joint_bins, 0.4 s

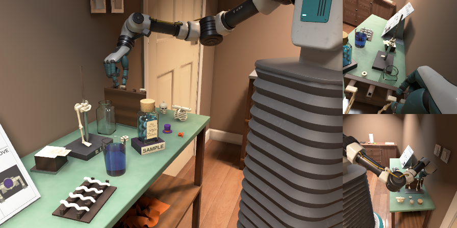R joints 15 59 83 88 -70 -28, 464 -483 159, -4 23 -97, 92 39 5, 6, tips 15 32 125, 15 63 126, 6 43 74, -10 41 66, -22 39 59. Torso joints 359. Base. Camera 767 552 427, -42 -84 -34, -90 44 2

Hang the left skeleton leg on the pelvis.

127 127 128 127 129 127 0 128 132 128 128 123 128 128 128 128 128 128 128 128 128 128 128 128 128 128
